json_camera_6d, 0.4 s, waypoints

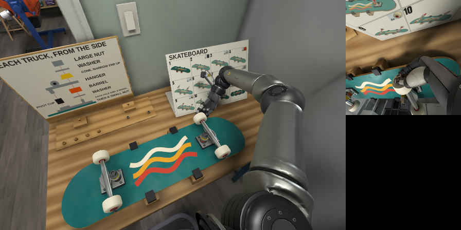R 109 -6 680, -71 66 -26, 20 54 82, 3, tips 13 27 105, 13 49 107, 6 36 62, -8 34 55. Base. Head -25 52. Camera 636, 0 -62 -79
{"arm": {"position": [0.109, -0.006, 0.680], "rotation": [-0.675, -0.531, 0.512, 0.200, 0.536, 0.820], "gripper": 0.003, "thumb": [0.013, 0.027, 0.105], "index": [0.013, 0.049, 0.107], "middle": [0.006, 0.036, 0.062], "ring": [-0.008, 0.034, 0.055]}, "base": [0.000, 0.000, 0.000], "head": [-0.435, 0.906]}

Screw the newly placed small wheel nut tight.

{"arm": {"position": [0.108, -0.006, 0.677], "rotation": [-0.628, -0.472, 0.618, 0.510, 0.351, 0.786], "gripper": 0.000, "thumb": [0.014, 0.042, 0.100], "index": [0.015, 0.038, 0.102], "middle": [0.006, 0.036, 0.058], "ring": [-0.008, 0.034, 0.052]}, "base": [0.000, 0.000, 0.000], "head": [-0.435, 0.906]}
